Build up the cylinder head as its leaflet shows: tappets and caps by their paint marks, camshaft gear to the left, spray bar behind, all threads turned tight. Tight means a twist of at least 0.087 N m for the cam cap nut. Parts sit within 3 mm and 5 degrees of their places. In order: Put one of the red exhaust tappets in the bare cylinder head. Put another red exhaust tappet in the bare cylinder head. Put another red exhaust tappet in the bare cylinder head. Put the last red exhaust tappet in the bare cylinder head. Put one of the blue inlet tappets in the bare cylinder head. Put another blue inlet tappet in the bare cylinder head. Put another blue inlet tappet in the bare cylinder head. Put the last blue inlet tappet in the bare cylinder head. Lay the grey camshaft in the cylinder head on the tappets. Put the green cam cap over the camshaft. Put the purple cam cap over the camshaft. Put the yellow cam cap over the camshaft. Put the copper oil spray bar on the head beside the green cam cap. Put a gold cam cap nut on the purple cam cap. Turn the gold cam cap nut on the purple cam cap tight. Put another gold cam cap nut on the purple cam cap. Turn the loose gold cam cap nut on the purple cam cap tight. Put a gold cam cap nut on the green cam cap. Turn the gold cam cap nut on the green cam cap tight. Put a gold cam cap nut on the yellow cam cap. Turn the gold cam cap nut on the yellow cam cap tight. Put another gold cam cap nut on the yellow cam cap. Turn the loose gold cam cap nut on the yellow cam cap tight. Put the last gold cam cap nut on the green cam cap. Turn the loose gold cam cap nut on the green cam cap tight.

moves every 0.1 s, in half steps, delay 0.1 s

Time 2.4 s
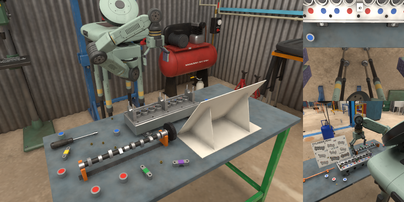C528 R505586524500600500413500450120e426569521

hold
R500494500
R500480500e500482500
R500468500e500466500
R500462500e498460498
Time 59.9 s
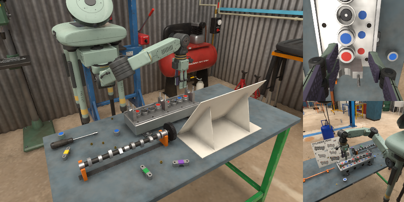C528 R539615523500600500450500587044e467574472

R500506610e566512538
R501534606500500500503e568526536
R500564589e554528529
R501584573
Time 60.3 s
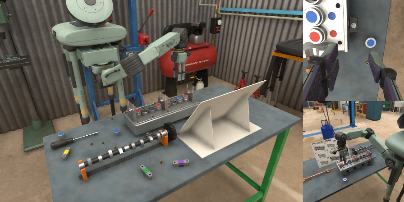C528 R539615544500600499450500587047e479574481

R501598549
R500608531
R499608518
R500596510502498500503
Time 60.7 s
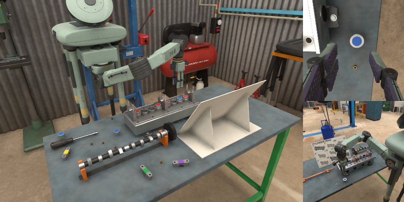C528 R539634556500600499450501587048e487581484

R501572504
R500546500
R500520500
hold
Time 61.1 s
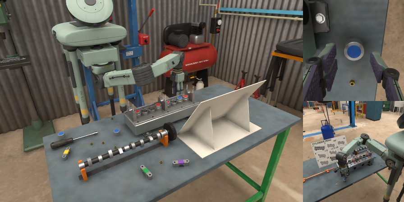C528 R539650557500600500450500586051e489588483

R500500500
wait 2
R498508500
R498518500
R500524498
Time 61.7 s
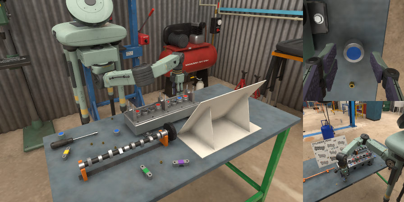C528 R539651558500600500449500586051e489588482

R500522500
R500514500
hold
hold
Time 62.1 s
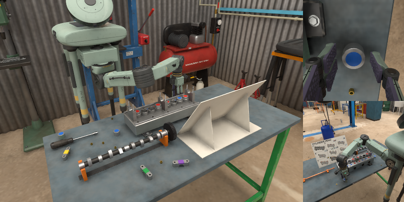C528 R539655557500600500450500586051e490590482

R500500500500500500479
hold
hold
hold
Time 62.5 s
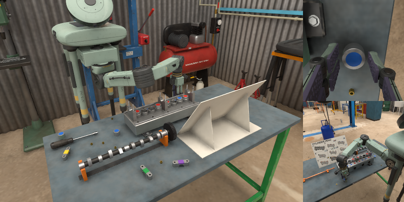C528 R539656557500600500450500586039e490590482

hold
hold
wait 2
R500486500
R500470498
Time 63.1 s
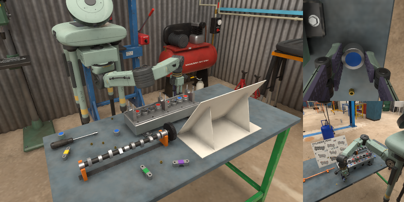C528 R539656557500600500450500586033e490590482

R498442490
R494422481
R490410457
R486416435
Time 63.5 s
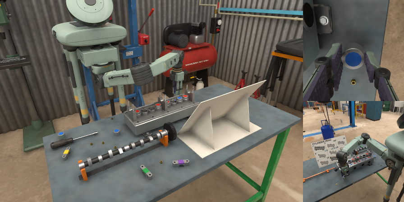C528 R539645555500600500449500586033e487585481

R484426415
R480442404e437492455
R479456398e432502452
R478464392e431504456
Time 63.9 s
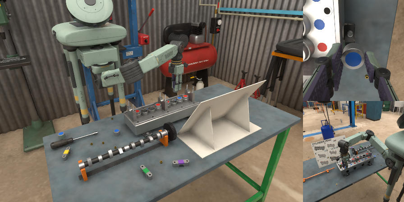C528 R535629540500600501449500586033e475581473

R478474392e431506460
R479486398498502500500e438512465
R485506421e454518472
R490524447e468520480
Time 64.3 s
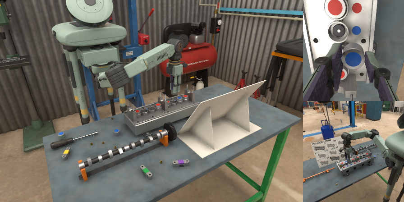C528 R530624518500600501450500587033e460583464

R495534474
R498532490
R500518498
hold
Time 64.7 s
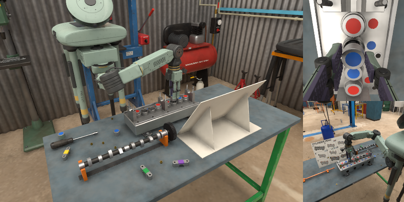C528 R529629510500600500450500587033e456587461

hold
R500500502
R500504502
R500506502
R500508500
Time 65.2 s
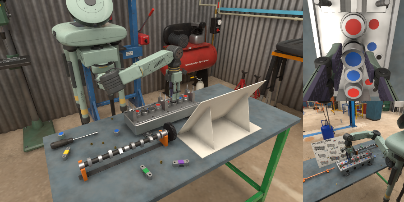C528 R529630510500600500450500587033e456587461

R500510500
R500512500
R500512500
R500512500
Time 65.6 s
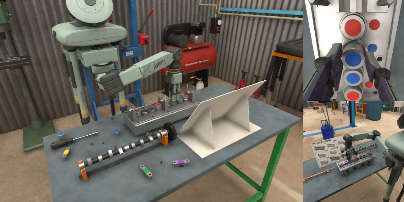C528 R529632511500600500450500587033e456588461

R500510500
R498510500
R498510500
R500508500
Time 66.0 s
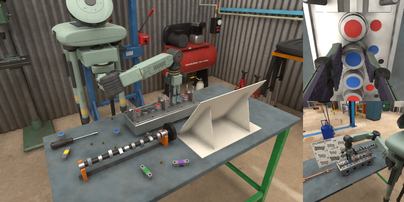C528 R529635511500600500450500587033e456589460

hold
R500500500
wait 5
R500500500500500500510
R500500500500500500507
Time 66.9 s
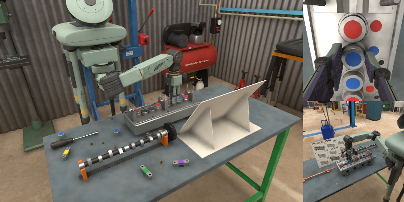C528 R529635511500600500450500587033e455589460

hold
hold
hold
hold
R500486500
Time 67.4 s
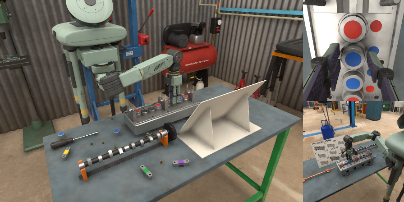C528 R529635511500600500450500587040e455589460

R500470500500498500500
R500440500500494500500
R495418497500488500503
R480406490500482500500
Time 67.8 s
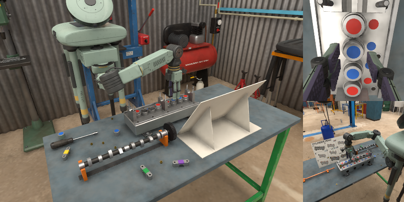C528 R529627510500600500448500585040e456586461

R459408477500478502500
R434432462500478502500
R415458449500478500500e405484483
R404484443500480500500e390496480
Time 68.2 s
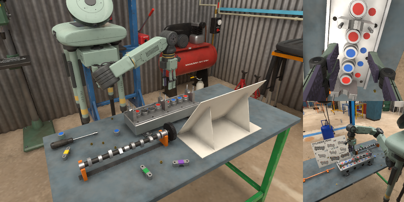C528 R519610505500600500436500576043e449581461

R395494440500482502500e379500486
R395502440500482502500e369496498
R395502440500482502503e371500506
R398502442500482502500e377502515
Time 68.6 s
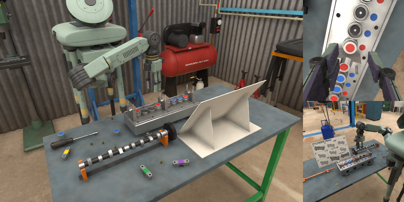C528 R498609493501600500426501567043e423580459

R400502441500482502500e377502525
R397502440498482502500e373496540
R396500442498482502500e379498549
R400504443500482502500e386498556
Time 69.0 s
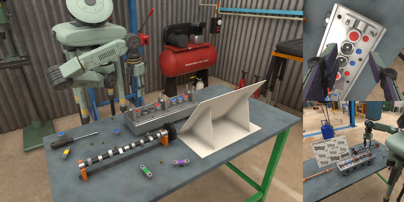C528 R476609481501600500418501557046e397581464

R402510443500482502500e395504560
R409532448500480502500e405510560
R422558455500478502503e419522554
R448586471500476502500e437520544
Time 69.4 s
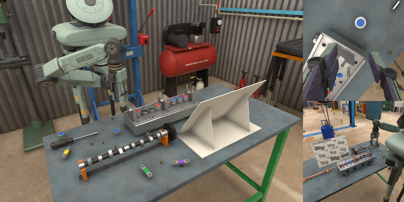C528 R457613470501600500410500545046e374582476

R470604483498478502500e456524528
R488612492498480502500e477536506
R498608498500484500500e485550495
R500590500500488500500
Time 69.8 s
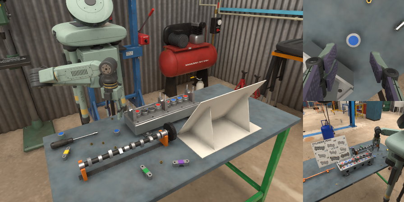C528 R451635467499600501405499530050e364588482

R500570500498492498500
R500552502
R500536500
R500518500
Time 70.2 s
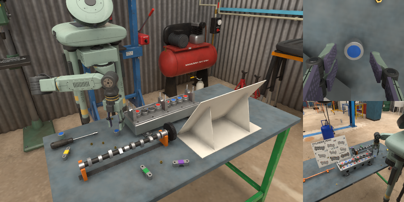C528 R451649467500600500403500525050e363597480

R500506500500500500500
hold
hold
R500510500
R500520502
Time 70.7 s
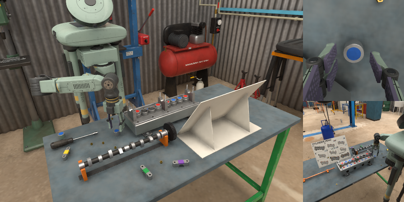C528 R451650467500600500403500525050e363598480

R500524502
R500522500
R500514500
hold
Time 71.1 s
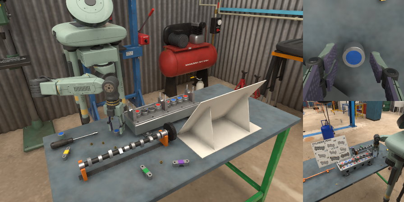C528 R451655467500600500403500525050e362600480

hold
R500500500500500500480
hold
hold
hold
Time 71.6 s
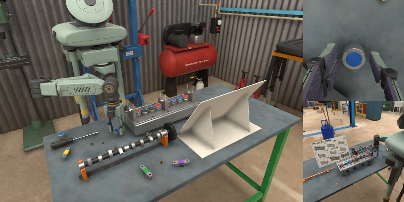C528 R451656467500600500403500525044e362600480

hold
hold
hold
hold
R498486500
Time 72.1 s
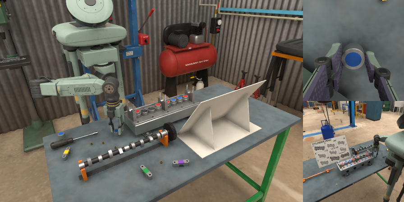C528 R451656467500600500403500525033e362600480

R500470500
R500450500
R500436500
R500420500500508500500
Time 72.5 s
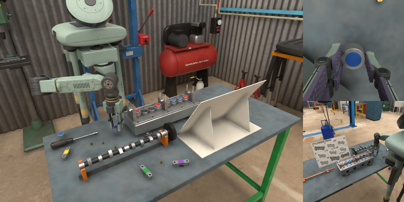C528 R451648467500600500403500525033e362598480

R500410502500516500500
R505400503500520500500
R511392506502522502500
R525390512502528502500e534420508
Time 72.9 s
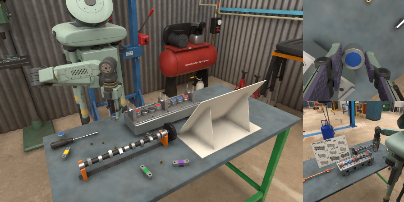C528 R452629467500600500407500536033e364588482

R541398521500532500500e543420504
R561418533500534500500e560440483
R579444542500536500500e574450472
R593476550500534500500e585472456
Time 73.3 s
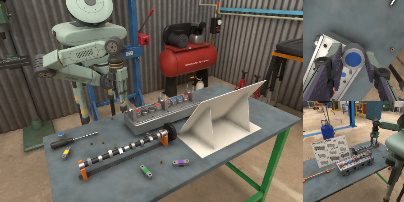C528 R462609473500600500417500556033e373573482

R597500553500530500500e596498439
R598522555500526498500e603518432
R595534551500524498500e603522440
R589550551500524498500e599524451
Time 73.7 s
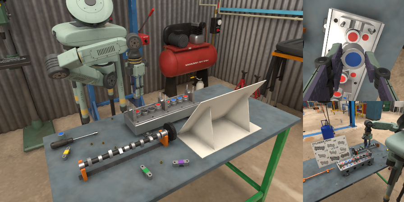C528 R482610483499600500431500573033e393570471

R579562544502526498500e592534456
R557572530502526498500e563532468
R534574518500524498500e533522482
R514560510500516498500
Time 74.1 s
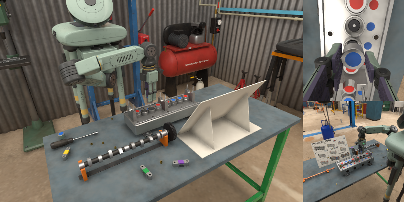C528 R496623491499600500446499584033e412575462

R505542503
R500522498
hold
hold
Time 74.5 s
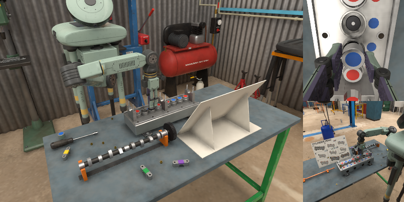C528 R497631492500600500450500586033e413578460

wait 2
R500500500
R502504500
R502508500
R500510500
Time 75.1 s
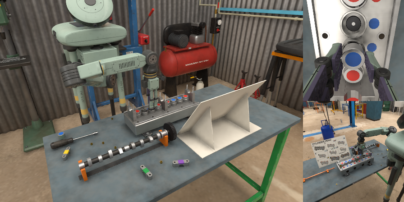C528 R497631492500600500450500586033e413578460

R500508500
R500508500
R500510500
R500512500
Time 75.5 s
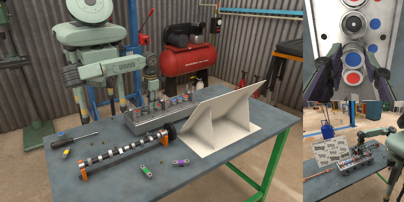C528 R497633492500600500450500586033e413579460

R500510500
R500510500
R500506500
hold
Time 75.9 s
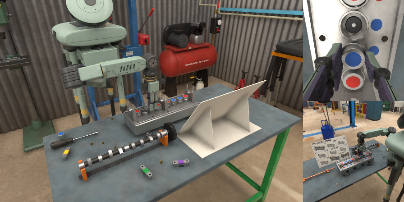C528 R497635492500600500450500586033e414580460

R500500500
hold
hold
R500500500500500500510
R500500500500500500507
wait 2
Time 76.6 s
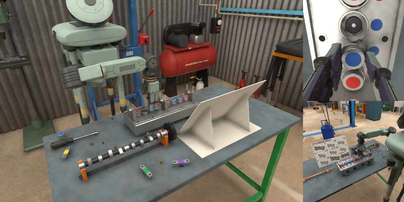C528 R497635492500600500450500586038e414580459

hold
hold
R500488500
R500474500
R500450500
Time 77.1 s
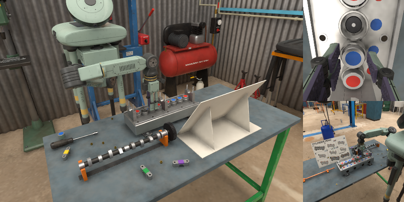C528 R497634492500600500450500586040e413580460

R500430502
R500420500
R500422500
R500442500
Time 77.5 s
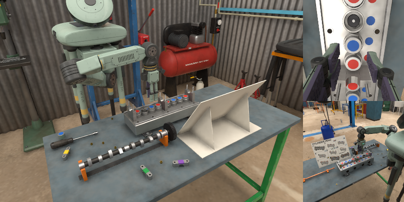C528 R497619492500600500450500586040e414575462

R500462502
R500482500
hold
hold
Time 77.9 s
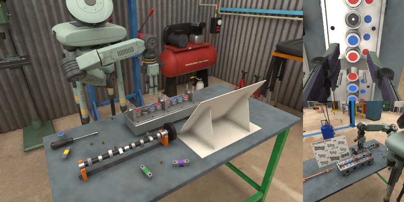C528 R497612492500600500450500586040e414571464

hold
B498501500
B491505500
B481512500
B470518500
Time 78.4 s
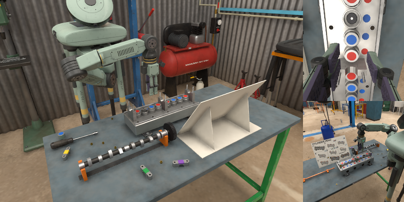C528 R497613494500600501450499586040e414571465

B461524500
B453528501
B448531501
B443534501
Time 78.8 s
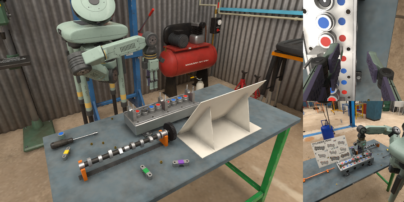C528 R498612514500600500449500586040e415571482

B441536500
B442536500
B444534500
B446532500
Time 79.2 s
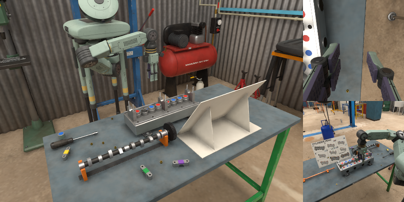C528 R498612543500600500449500586040e415571511

B452529500
B459525501
B467520501
B477513500
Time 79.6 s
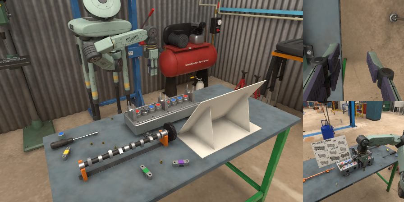C528 R499612566500600500449500586040e416571535

B489507500
hold
hold
hold
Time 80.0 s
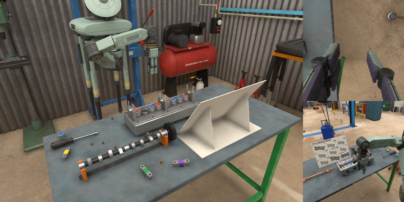C528 R499612571500600500449500586040e416571542

hold
hold
hold
R490502492
R478504482500500500503
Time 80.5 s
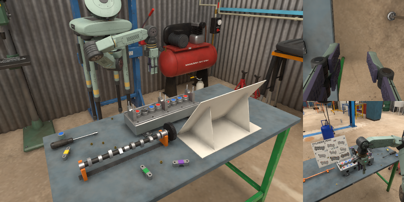C528 R499612570500600500449500586040e416571542

R458510463
R441514446
R427518434
R421520427
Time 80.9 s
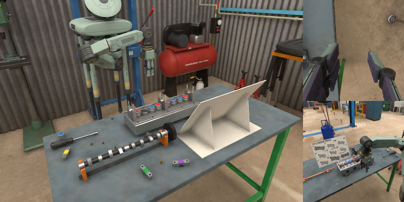C528 R491614564500600500449500586043e407576541

R417522424e405530524
R414520422e405514538
R413518425e412516541
R417520426e423508545
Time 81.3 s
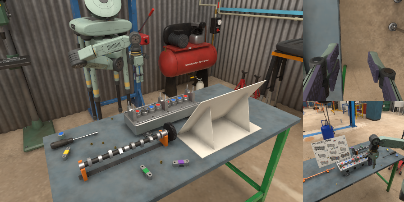C528 R474618548500600501449500586043e387583546

R416522422e429510546
R419518426e441508542
R419518426e449508540
R419520424498500500503e456492545
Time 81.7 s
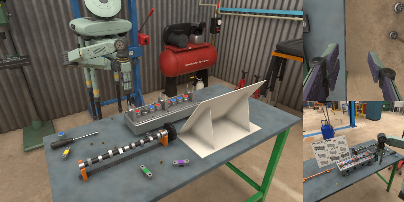C528 R456623532500600501449499586043e372586555

R417520424e464498537
R417518424e470512526
R416520422e475518519
R417522424e482498522
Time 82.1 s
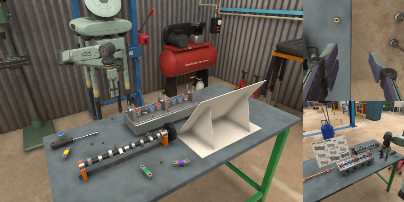C528 R439627517500600500449500586046e364587562

R419520426e487492519
R417520424
R419522426
R416524422
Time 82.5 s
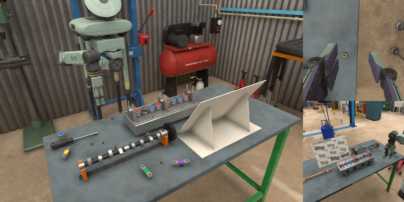C528 R421631501501600501449500586046e361588566

R419524424
R419524424
R421526423
R419528424498502502503
